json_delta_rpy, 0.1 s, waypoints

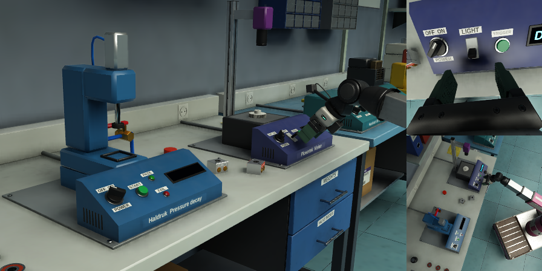R 535 -627 82, 54 -38 -75, -57 -82 1, 69. Camera 860 715 395, 0 -97 -24, -100 0 2

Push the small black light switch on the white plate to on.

{"arm": {"position": {"x": 1.6, "y": -1.1, "z": -3.1}, "grip": 0.31}}
